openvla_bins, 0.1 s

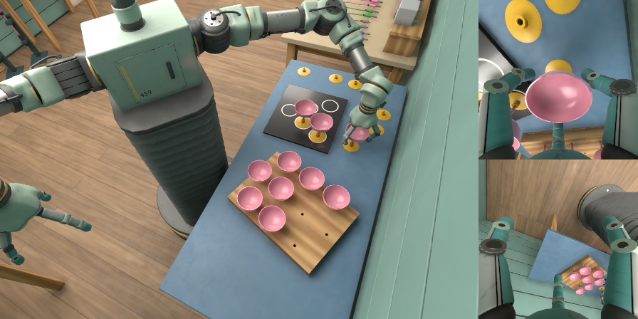R -417 148 617, 8 54 84, 53 -74 42, 142, tips 0 -82 147, 71 41 147, -71 41 147. L 445 -92 1070, 8 54 84, 90 33 -29, 82, tips 0 49 147, 43 -25 147, -43 -24 147. Base. Camera 952, -8 -54 -84

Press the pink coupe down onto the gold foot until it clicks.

128 128 128 128 128 128 255 128 128 128 128 128 128 128 128 128 129 132 136 128 128 128 150 128 128 128 128 128 128 128 128 128 128 128 128
